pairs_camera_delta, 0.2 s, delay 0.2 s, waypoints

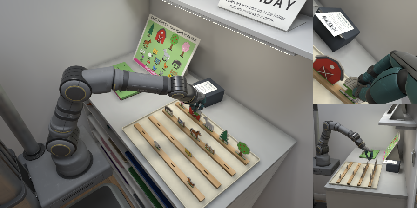R 164 22 909, 8 70 71, 83 -44 34, 0, tips 14 33 104, 19 43 106, 4 45 105. Base. Camera 769, -1 -73 -68

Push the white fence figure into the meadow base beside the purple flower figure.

position x=-60 y=-67 z=+74 rotation rx=+0.1 ry=-1.4 rz=-1.6 thumb thumb_x=+3 thumb_y=+13 thumb_z=-5 index index_x=-2 index_y=-10 index_z=-4 middle middle_x=+0 middle_y=-4 middle_z=-2 | base forward=+1 left=+0 turn_left=+0.0
